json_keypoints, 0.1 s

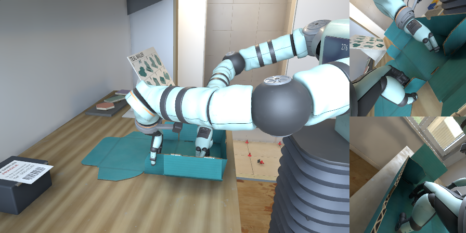R 439 65 0, 0 1 -100, 30 95 1, 25, tips 13 13 90, 13 65 91, 5 36 63. L 572 141 55, 7 14 -99, 1 99 14, 19, tips 13 -24 104, 18 -53 104, 4 -58 105. Base. Camera 446 764 416, 11 -93 -35, -99 -12 0
{"right": {"points": [438.1, 63.7, 120.4, 431.9, 43.6, 0.1, 445.5, 86.3, 0.6], "thumb": [13.0, 13.3, 90.3], "index": [13.3, 65.0, 91.1], "middle": [5.1, 36.4, 62.6]}, "left": {"points": [563.7, 124.6, 173.2, 571.9, 160.4, 57.4, 571.6, 122.1, 52.0], "thumb": [13.3, -24.1, 103.8], "index": [17.6, -53.1, 104.4], "middle": [3.5, -57.6, 104.7]}, "base": [0.0, 0.0, 0.000]}

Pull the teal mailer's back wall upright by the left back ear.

{"right": {"points": [437.5, 64.2, 110.7, 429.8, 40.3, -9.3, 445.3, 88.3, -9.3], "thumb": [16.9, 11.3, 92.3], "index": [12.3, 72.0, 94.1], "middle": [5.1, 36.4, 61.9]}, "left": {"points": [564.5, 124.6, 158.7, 572.8, 163.0, 43.2, 572.5, 119.8, 37.1], "thumb": [12.9, -21.5, 104.4], "index": [17.6, -56.9, 105.1], "middle": [3.5, -56.7, 104.6]}, "base": [0.0, 0.1, 0.000]}
